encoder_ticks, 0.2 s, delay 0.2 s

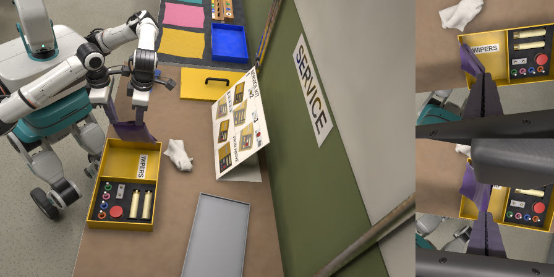R joints 118 10 -76 80 -69 104 -146, 426 14 276, 11 10 -99, 67 -74 0, 2. L joints 131 11 -110 58 -45 103 88, 489 71 277, -7 -6 -100, 67 -74 0, 2. Torso joints 239. Base. Camera 1078 -420 1131, -34 54 -77, 75 65 13
3392,2166,1179,2953,1258,3236,381,2,3534,2170,796,2708,1533,3215,3049,2,239,0,0,2048

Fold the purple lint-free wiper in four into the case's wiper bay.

3397,2141,1184,2970,1266,3227,424,0,3564,2229,780,2804,1546,3191,3067,0,238,0,0,2048
